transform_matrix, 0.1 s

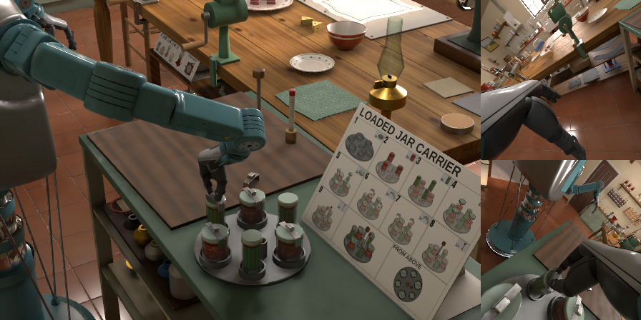R 284 -531 122, 0 0 -100, 14 99 0, 5, tips 15 33 124, 15 61 125, 7 45 63. L 435 333 137, 0 0 -100, -97 -23 0, 96, tips 15 12 123, 21 -106 124, 4 -106 125. Base. Camera -605 -1576 1036, 58 63 -52, 73 -68 -1
right matrix: -0.991 0.137 -0.001 0.284 0.137 0.991 -0.001 -0.531 0.001 -0.001 -1.000 0.122; gripper: 0.005; thumb: 0.015 0.033 0.124; index: 0.015 0.061 0.125; middle: 0.007 0.045 0.063
left matrix: 0.229 -0.973 0.001 0.435 -0.973 -0.229 -0.002 0.333 0.002 0.000 -1.000 0.137; gripper: 0.096; thumb: 0.015 0.012 0.123; index: 0.021 -0.106 0.124; middle: 0.004 -0.106 0.125
base: 0.000 0.000 0.000

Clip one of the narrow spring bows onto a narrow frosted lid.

right matrix: -0.990 0.138 0.000 0.284 0.138 0.990 -0.004 -0.531 0.000 -0.004 -1.000 0.120; gripper: 0.000; thumb: 0.016 0.041 0.122; index: 0.016 0.053 0.123
left matrix: 0.229 -0.973 0.001 0.435 -0.973 -0.229 -0.002 0.333 0.002 -0.001 -1.000 0.137
